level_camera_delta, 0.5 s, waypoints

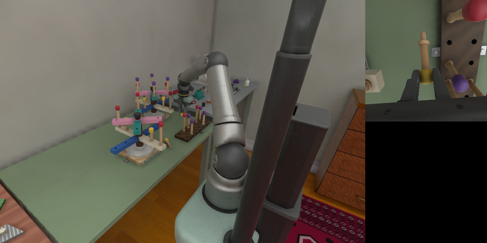R 18 519 1110, -1 100 1, 86 1 -51, 21. Base. Camera 618, 2 46 89, 100 -4 0

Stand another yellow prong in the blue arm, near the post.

R423402390442503535479 B500500500
